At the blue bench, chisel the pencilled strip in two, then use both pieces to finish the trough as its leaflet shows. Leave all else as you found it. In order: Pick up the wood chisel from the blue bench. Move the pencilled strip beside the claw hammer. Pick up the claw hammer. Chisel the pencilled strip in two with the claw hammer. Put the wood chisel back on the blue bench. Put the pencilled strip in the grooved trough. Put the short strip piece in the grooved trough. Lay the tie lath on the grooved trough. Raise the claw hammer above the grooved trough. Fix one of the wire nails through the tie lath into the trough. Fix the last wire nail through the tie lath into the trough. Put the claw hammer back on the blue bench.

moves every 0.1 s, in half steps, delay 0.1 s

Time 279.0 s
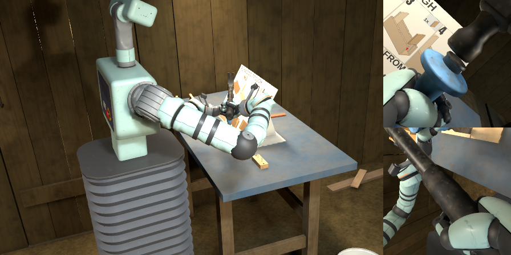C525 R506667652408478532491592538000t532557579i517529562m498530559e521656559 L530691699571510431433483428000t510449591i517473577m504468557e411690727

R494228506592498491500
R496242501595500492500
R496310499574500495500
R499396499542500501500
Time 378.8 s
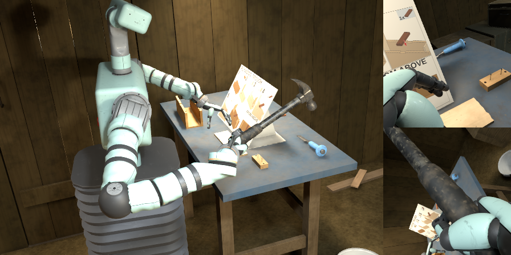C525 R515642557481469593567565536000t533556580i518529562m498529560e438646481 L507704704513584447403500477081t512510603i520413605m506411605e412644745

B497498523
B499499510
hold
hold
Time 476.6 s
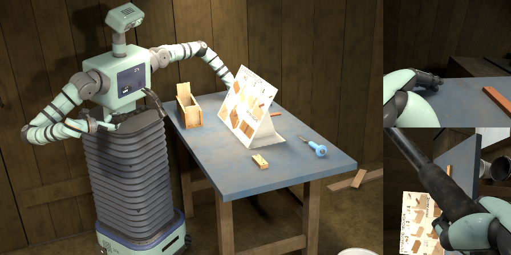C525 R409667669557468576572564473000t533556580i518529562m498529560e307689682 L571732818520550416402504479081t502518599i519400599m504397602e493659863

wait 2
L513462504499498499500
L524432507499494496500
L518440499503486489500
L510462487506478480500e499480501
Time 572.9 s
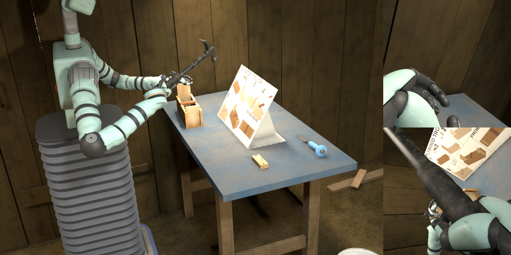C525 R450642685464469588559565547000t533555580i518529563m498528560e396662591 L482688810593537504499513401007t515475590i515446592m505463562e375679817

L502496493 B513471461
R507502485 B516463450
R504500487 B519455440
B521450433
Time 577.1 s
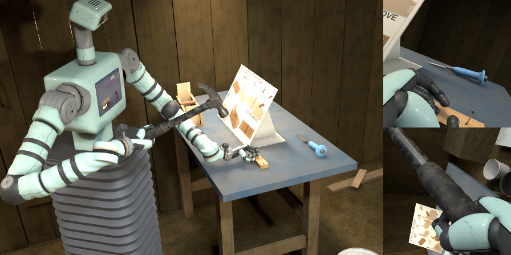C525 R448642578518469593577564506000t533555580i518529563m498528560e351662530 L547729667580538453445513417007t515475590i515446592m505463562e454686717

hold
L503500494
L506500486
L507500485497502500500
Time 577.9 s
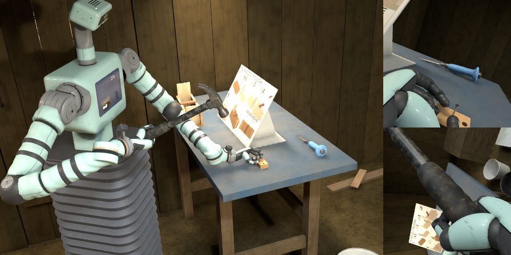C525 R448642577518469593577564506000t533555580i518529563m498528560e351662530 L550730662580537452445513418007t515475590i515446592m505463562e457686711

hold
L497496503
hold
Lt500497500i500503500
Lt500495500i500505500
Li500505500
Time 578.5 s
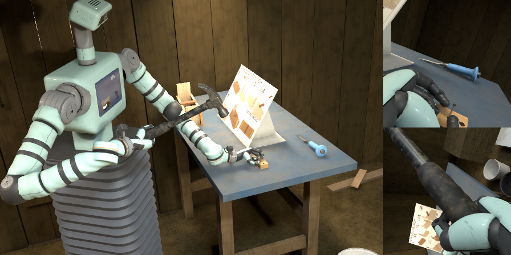C525 R448642578518469593577564506000t533555580i518529563m498528560e351662530 L551730662580537453445513417007t515474590i515447592m505463562e457685710

Lt500497500i501505500
Lt500498500i501505500
Lt500498500i501505500
Lt500497500i500505500
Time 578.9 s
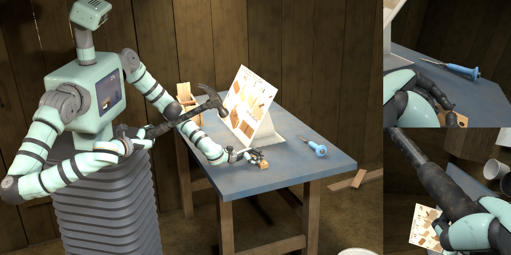C525 R448642578518469593577564506000t533555580i518529563m498528560e351662530 L551730662580537453445513417000t515470591i516453592m505463562e457685710

Lt500496500
Lt500496500i500500499
Lt500496500
Lt500496497i501506496m500500499
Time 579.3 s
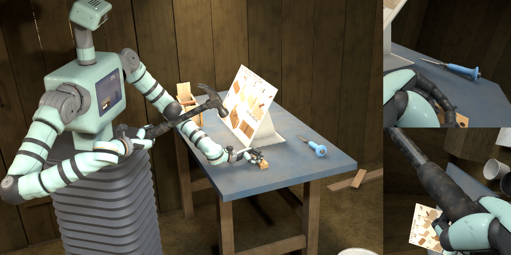C525 R448642578518469593577564506000t533555580i518529563m498528560e351662530 L551730662580537453445513417000t515467591i516456592m505463562e457685710

Lt502489492i503514491m500500497
Lt503483487i504519486
Lt504482486i505519485m500500497
Lt503483488m500500497
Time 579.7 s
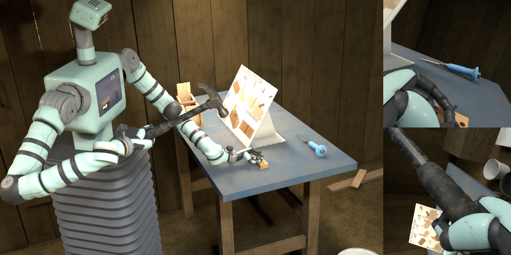C525 R448642578518469593577564506000t533555580i518529563m498528560e351662530 L551730662580537453445513417000t515465589i516457592m505463560e457685710

hold
Lm500500497
hold
Lm500500497
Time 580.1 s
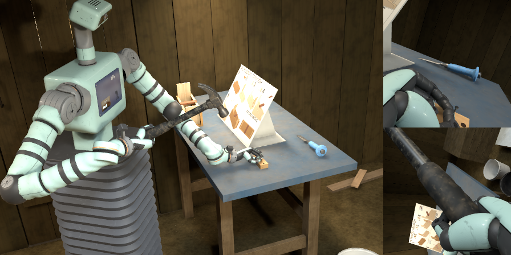C525 R448642578518469593577564506000t533555580i518529563m498528560e351662530 L551730662580537453445513417000t514464590i516457591m506463557e457685710

hold
Lm500500498
L499496499m500499498
L500494500
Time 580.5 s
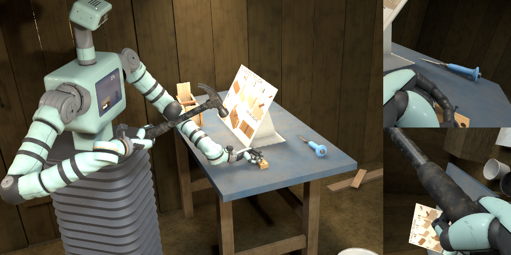C525 R448642578518469593577564506000t533555580i518529563m498528560e351662530 L551730662580537453445513417000t514464590i516457591m506463554e457685710

L499490501
L499486501
L499484501
L499482501
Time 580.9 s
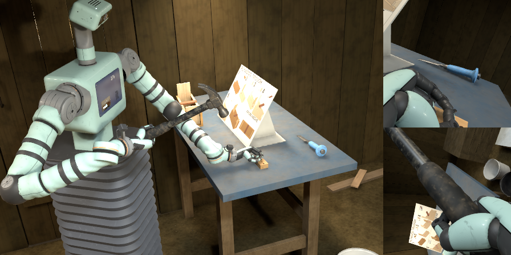C525 R448642578518469593577564506000t533555580i518529563m498528560e351662530 L551728662580537453445513417000t514465590i516458591m506462553e457685711

L497480503t503486491i504515489
L497476503t502488493i503513491
L499474504t502488492
L499470504t503486490i504515488
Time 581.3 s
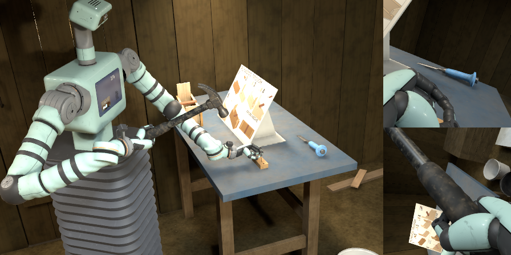C525 R448642577518469593577564506000t533555580i518529563m498528560e351662530 L551724662580537453445513418000t514465590i516458591m506462553e457685713

L497470503t503484489i504516487
L499480501t503482487i504517485
hold
hold
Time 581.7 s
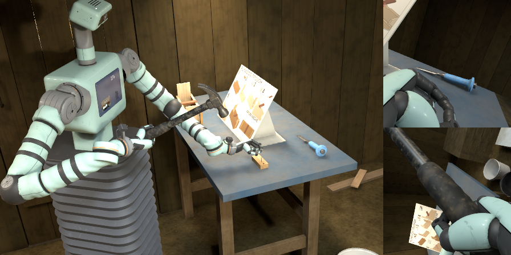C525 R448642578518469593577564506000t533555580i518529563m498528560e351662530 L551720662580537453445513418000t514465590i516458591m506462553e457685716

Lt503486490i504514489m500499498
L496498504t502489492i503511491
L486508511t502495495i502506494m500501501
L476518515t500505499i500494499m500502506
L479522512t500512502i499487501m500501509
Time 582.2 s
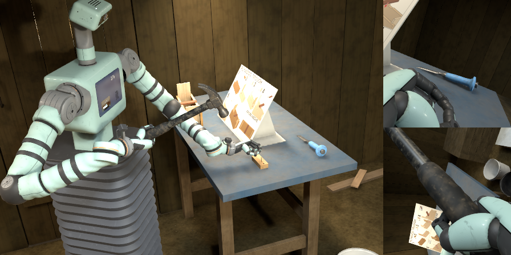C525 R448642577518469593577564506000t533555580i518529563m498528560e351662530 L549721663580537453445513418000t514465589i516458590m506462552e456685716

L489524508t500512502i499486502m500500509
L497526503t500508501i499491501
L500526500i500497500
L500514500
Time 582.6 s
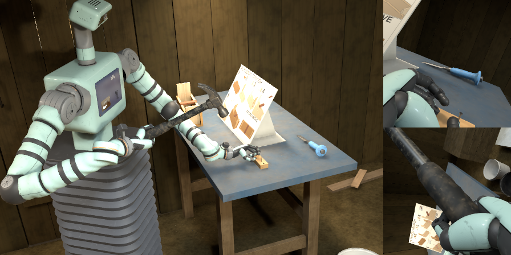C525 R448642578518469593577564506000t533555580i518529563m498528560e351662530 L547728664580537452445513418010t514476590i515444592m506463562e454687716

Lt500499500i500501500
hold
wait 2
Lt500499500i499501500
hold
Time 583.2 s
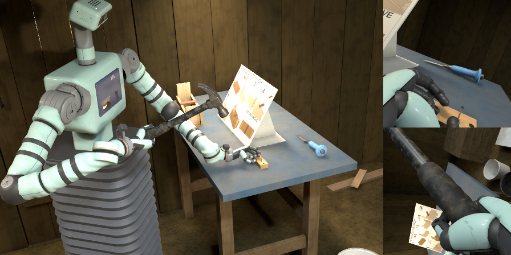C525 R448642578518469593577564506000t533555580i518529563m498528560e351662530 L547729664580537453445513418009t514476590i515445592m506463562e454687714

L504498499i500501500
L509498497
L510500496
L510500496
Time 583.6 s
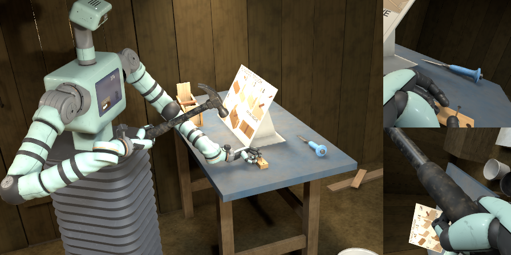C525 R448642578518469593577564506000t533555580i518529563m498528560e351662530 L549729663580537453445513417008t514475590i515446592m506463562e455686713

L511498495
L510498496
L504498499
hold
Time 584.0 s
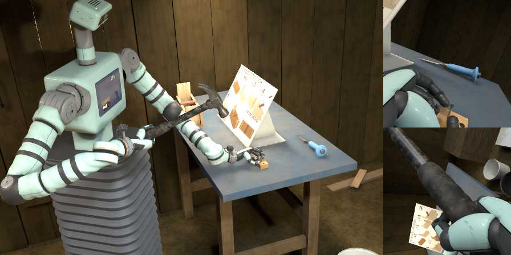C525 R448642577518469593577564506000t533555580i518529563m498528560e351662530 L551730662580537453445513418008t514475590i515446592m506463562e457686710

hold
hold
L496498504
hold
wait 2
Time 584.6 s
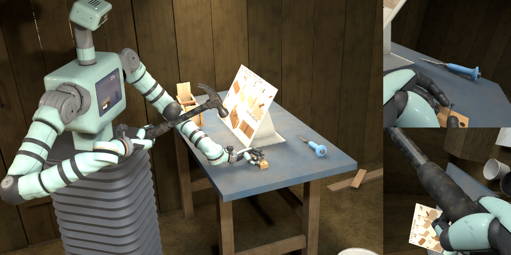C525 R448642578518469593577564506000t533555580i518529563m498528560e351662530 L551730662580537453445513417008t514475590i515446592m506463562e457686709

Lt500496500i500505500
hold
Li500505500
Li501505500
Lt500499500i501505500
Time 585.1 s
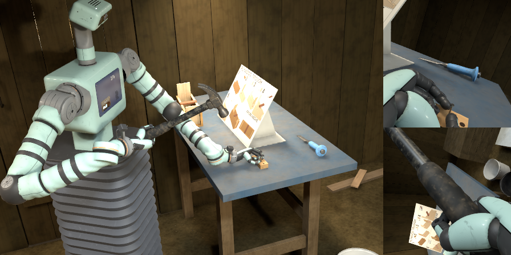C525 R448642578518469593577564506000t533555580i518529563m498528560e351662530 L551730662580537453445513417002t515472590i515451592m506463562e457686709

Lt500498501i501505500
Lt500497500i500504499
Lt500496500
Lt500495500
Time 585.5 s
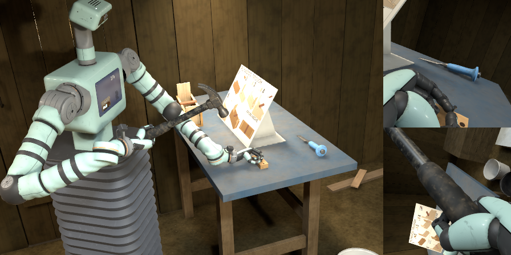C525 R448642578518469593577564506000t533555580i518529563m498528560e351662530 L551730662580537453445513417000t515469591i516457592m506463562e457686709

Lt500496500i500500501
Lt500498500
Lt501494496i502507496m500500499
L500496503t502487490i503514489m500500497
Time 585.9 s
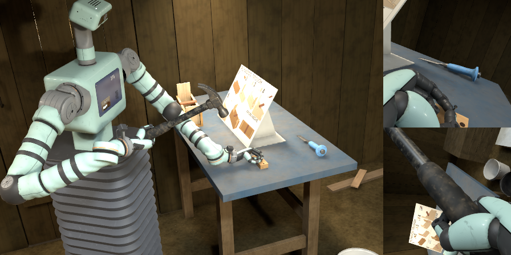C525 R448642578518469593577564506000t533555580i518529563m498528560e351662530 L551730662580537453445513417000t515466591i516456593m506463562e457686710

Lt502489492i501512490
Lt502487492i499513490m500500497
Lm500500497
Lt503488493
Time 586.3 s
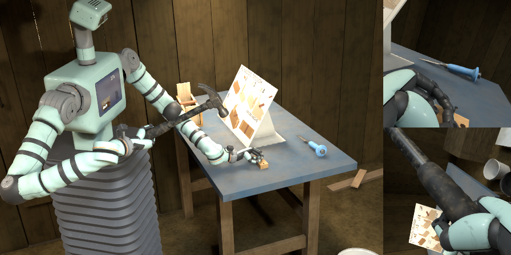C525 R448642578518469593577564506000t533555580i518529563m498528560e351662530 L551730662580537453445513417000t514465589i517458591m506463559e457686710

Li502513491m500500497
Lt503487492
Li503514490m500500498
Lt504486491
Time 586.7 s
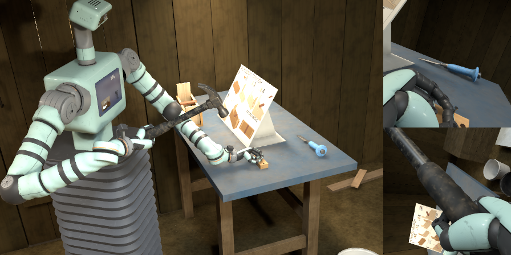C525 R448642578518469593577564506000t533555580i518529563m498528560e351662530 L551730662580537453445513417000t514465589i517458591m506463555e457686710

Lt503488492i502512491
Lt502496497i501503496m500501502
Lt501507501i499492500m500500504
Lt501511502i498489501m500500505
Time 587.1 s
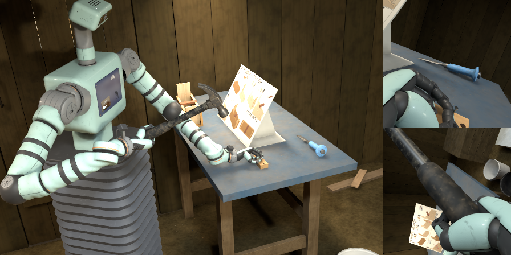C525 R448642578518469593577564506000t533555580i518529563m498528560e351662530 L551730662580537452445513418000t514465589i516457590m506463556e457686710

Lm499500505
Lt500506501m499500504
Li500498500m500500502
Lm500500501
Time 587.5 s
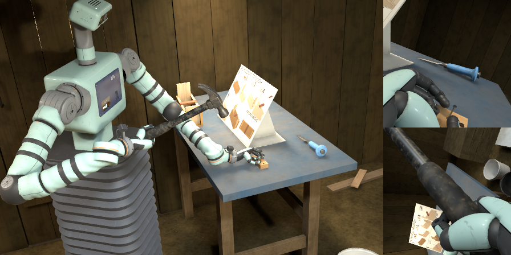C525 R448642577518469593577564506000t533555580i518529563m498528560e351662530 L551730662580537453445513418007t514475591i515447592m505463562e457686709

hold
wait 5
L499496501500498500500
L500496500
hold
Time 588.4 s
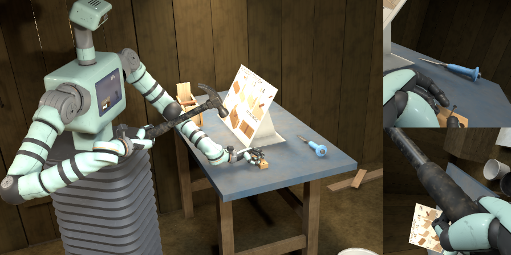C525 R448642578518469593577564506000t533555580i518529563m498528560e351662530 L551730662580537453446513417008t514475591i515446592m505464562e457686709

hold
hold
Lt500495500i500505500
hold
Li500505500
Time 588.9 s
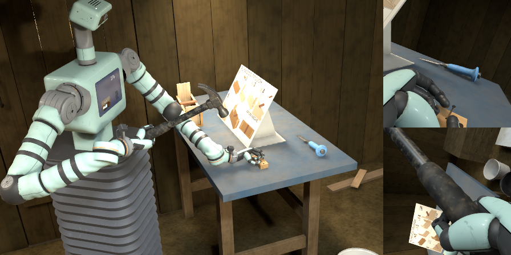C525 R448642578518469593577564506000t533555580i518529563m498528560e351662530 L551730662580537453446513417004t514473591i515448592m505464562e457686709

Li501505500
Lt501498500i501505500
Li501505500
Lt500497500i500504500
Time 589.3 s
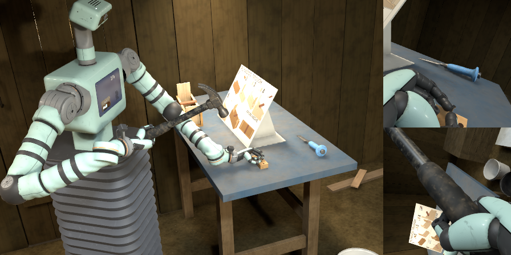C525 R448642578518469593577564506000t533555580i518529563m498528560e351662530 L551730662580537453446513417000t515470591i516454592m505464562e457686709

Lt500496500
Lt500496500i500501500
Lt500500499i500501499
Lt500498498i501505497m500500499
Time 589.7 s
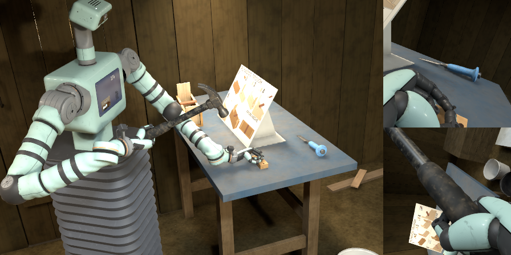C525 R448642578518469593577564506000t533555580i518529563m498528560e351662530 L551730662580537453446513417000t515467591i516456592m505464562e457686709

Lt500496497i501506496m500500498
hold
Li501506497m500500498
Li501504498m500500498
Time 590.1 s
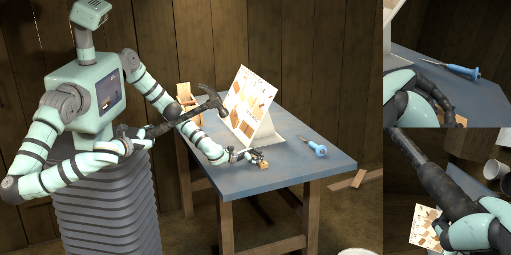C525 R448642577518469593577564506000t533555580i518529563m498528560e351662530 L551730662580537453446513417000t514467590i516457591m505464560e457686709

Lm500500498
hold
Lt501496498i501504497
hold
Lt501494497i501505497m500500498
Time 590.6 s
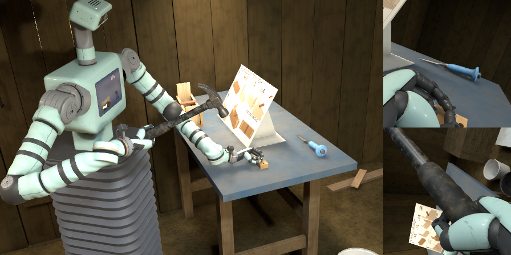C525 R448642578518469593577564506000t533555580i518529563m498528560e351662530 L551730662580537453446513417000t515467590i517458591m505464558e457686709

hold
L497496503e507496504
L497494503i498504498m500499499e507496507
L497490503t501496498i498503499e501498507
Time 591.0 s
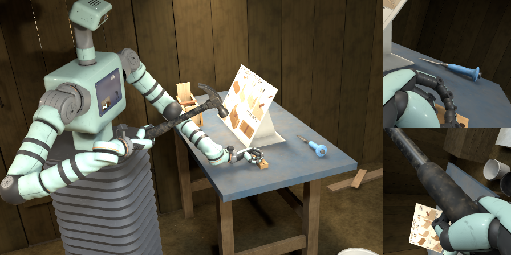C525 R448642578518469593577564506000t533555580i518529563m498528560e351662530 L551730662580537453446513417000t515467590i519459591m505464556e458685709

L496486504m500500501e497498508
L496484504t502495497
L497482503i500505497
L499480504t502493496m500500499
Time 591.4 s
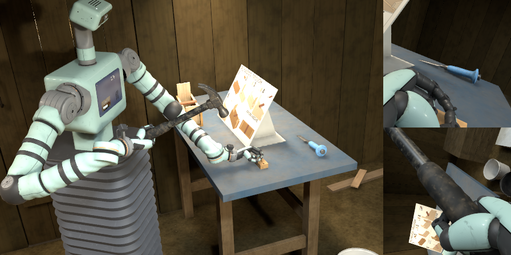C525 R448642577518469593577564506000t533555580i518529563m498528560e351662530 L551728662580537453446513417000t515467591i517458592m505463557e458685711

L499478501t502492495i501506496
L499476501500502500500
L500470503t502490495i501507496m500500499
L499474504
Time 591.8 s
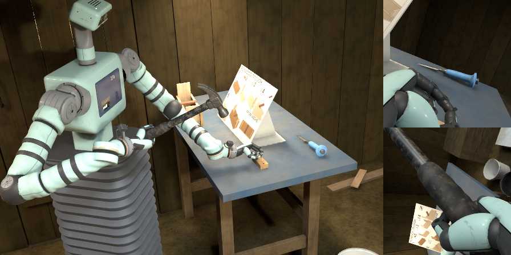C525 R448642578518469593577564506000t533555580i518529563m498528560e351662530 L551724662580538453445513417000t515467591i517458591m505463556e458685714

L497486503t501491495i501508495m500499498
Lt501491494i500508494
Lt501490494m500500499
Li502509494m500500501
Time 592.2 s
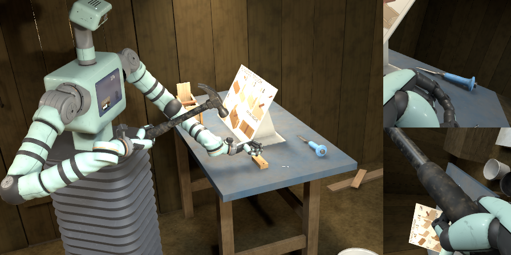C525 R448642578518469593577564506000t533555580i518529563m498528560e351662530 L551721662580538453445513418000t514466590i517459591m505462554e458684715

Lt502489493i502510493
Lt502488493m500500501
Lt502494496i502506496m500500498
Lt501499499i501501499
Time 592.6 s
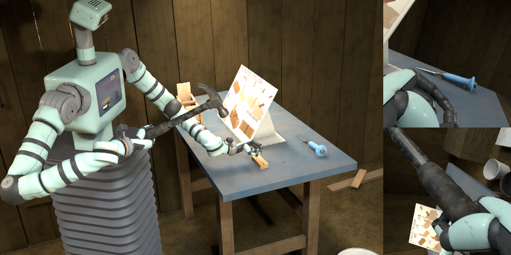C525 R448642578518469593577564506000t533555580i518529563m498528560e351662530 L551721662580538453445513418000t514466590i516459591m505463555e458684715

Lt501500499i501500499m500500499
Lm500500502
hold
Lm500500503
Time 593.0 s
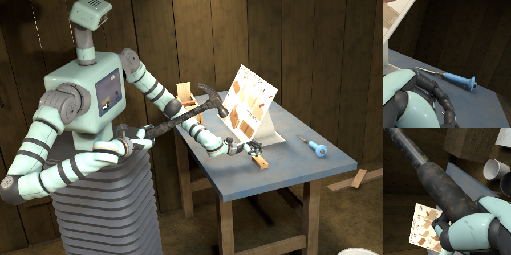C525 R448642578518469593577564506000t533555580i518529563m498528560e351662530 L551721662580538453445513418000t514467590i517458591m505463554e458684715

hold
hold
hold
hold
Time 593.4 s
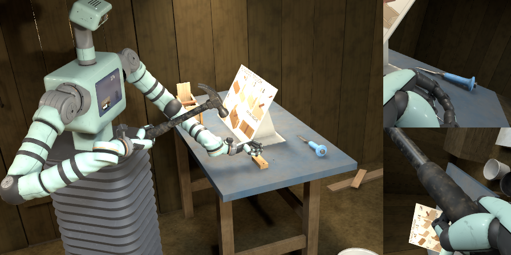C525 R448642578518469593577564506000t533555580i518529563m498528560e351662530 L551721662580538453445513418000t514467590i517458591m505463556e458684715

hold
hold
hold
L498454507t501500500i500499500m500501501
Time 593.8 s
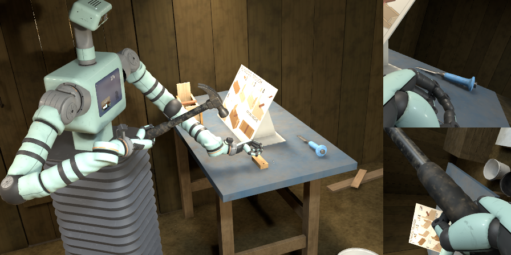C525 R448642578518469593577564506000t533555580i518529563m498528560e351662530 L551721662580538453445513418000t514467590i517458591m505463556e458684715

L498414516501500496500t500506501i499493501m500501503
L495414544504500487500t499512500i498485501m500500505
L492428572506500480500t499514500i498483501m500500505
L487434582507502476500t499511500i497488500e486478578
